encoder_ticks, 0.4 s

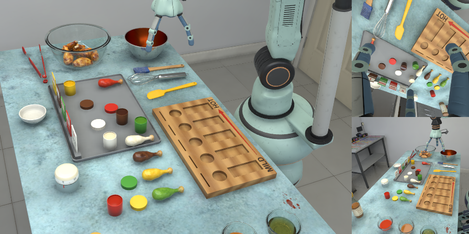R joints 20 -10 100 4 81 -110, 328 -109 265, 0 0 -100, 0 100 0, 142, tips 0 -82 147, 71 41 147, -71 41 147. Torso joints 216. Base. Camera 823 978 871, -36 -71 -61, -91 41 7
2278,1930,3185,2088,2969,791,142,0,-82,147,71,41,147,-71,41,147,216,0,0,2048

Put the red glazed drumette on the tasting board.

2292,1955,3176,2090,2954,799,126,0,-70,147,61,35,147,-61,35,147,216,0,0,2048
